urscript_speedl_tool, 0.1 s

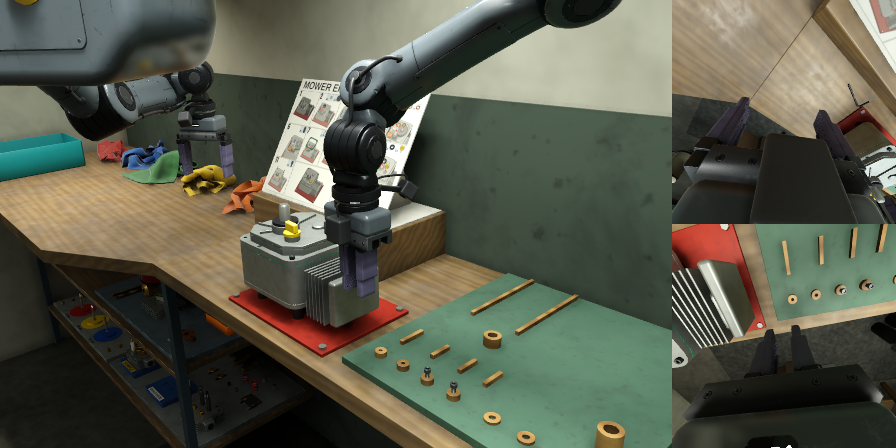R 19 383 789, 0 100 0, 64 0 -77, 22. L -304 328 1287, 0 100 0, 94 0 -34, 94. Base. Camera 521, -1 34 94, 100 4 0

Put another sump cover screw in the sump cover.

speedl(in_tool([0.041, 0.258, 0.099, 0.02, -0.01, 0.23]), a=5) # right
rq_move(194) # right
speedl(in_tool([0.000, 0.000, 0.000, 0.00, 0.00, 0.00]), a=5) # left
rq_move(0) # left
set_base([0.000, 0.000, 0.00])
